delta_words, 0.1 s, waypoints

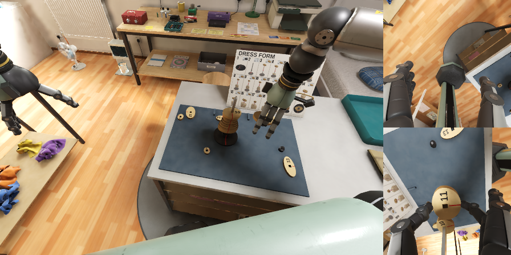R 271 453 405, -9 100 4, -39 0 -92, 53, tips 0 -37 145, 23 85 142, 0 34 147, -23 88 141. L -426 348 323, -1 100 1, 82 0 57, 126, tips 0 76 145, 23 -74 147, 0 -74 147, -23 -74 147. Base. Camera 681, 0 79 61, 100 0 0

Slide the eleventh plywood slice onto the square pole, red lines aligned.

R left 47 up 63 away 28 ccw 15 close 14t500508499i500499500m500490498r500500500 L left 1 tipaway 0 B500500500
